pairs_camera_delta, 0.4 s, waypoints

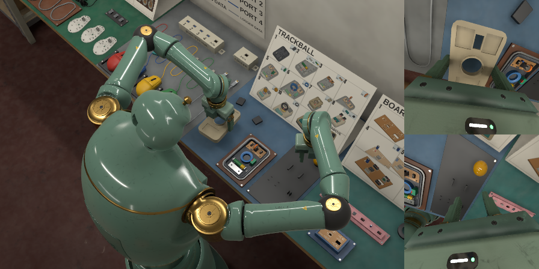R 359 80 1610, 10 53 84, 99 4 -15, 48. L 63 -50 1778, 10 53 85, 77 50 -40, 91. Base. Camera 1551, -9 -53 -84

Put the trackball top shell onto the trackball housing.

R: position x=+0 y=+0 z=+0 | L: position x=+61 y=+69 z=-63 rotation rx=+0.6 ry=+2.3 rz=+4.4 grip=-10 | base forward=+0 left=+0 turn_left=+0.0
